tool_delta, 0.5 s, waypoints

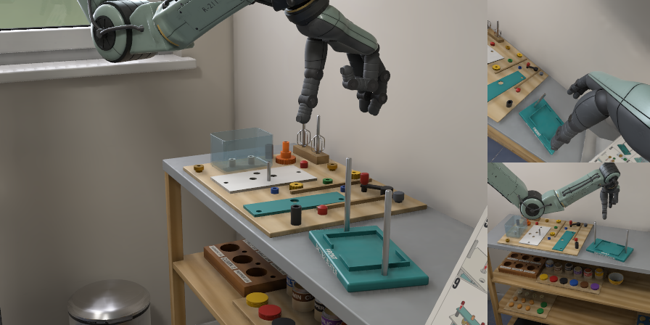R 144 218 1052, 1 100 0, 88 -1 48, 105, tips 20 -6 149, 30 118 150, 8 118 150, -13 49 80. Camera 477, 0 28 96, 100 1 0

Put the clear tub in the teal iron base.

R615525524498502462498t500501500i500498500m500499500r499500500
